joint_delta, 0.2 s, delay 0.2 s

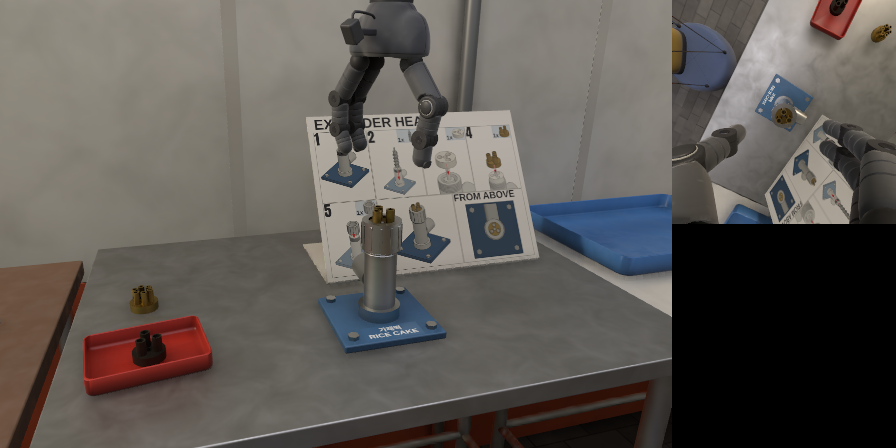R joints 134 20 -121 95 -72 38 148, 778 -78 267, 0 1 -100, 98 21 1, 99, tips 0 -62 177, 15 60 178, -15 60 178. Torso joints 519. Camera 208 360 401, 80 -51 -33, -53 -85 1

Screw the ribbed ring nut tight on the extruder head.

done
